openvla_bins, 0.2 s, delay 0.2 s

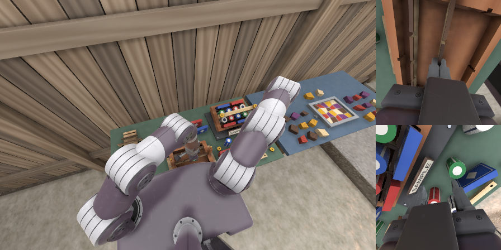R 399 35 919, 0 52 85, 88 41 -25, 57. L 22 213 875, 0 53 85, 31 81 -50, 5. Base. Camera 904, 0 -52 -85

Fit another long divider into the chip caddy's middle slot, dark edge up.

128 128 128 128 128 128 156 128 128 129 128 128 128 54 128 128 128
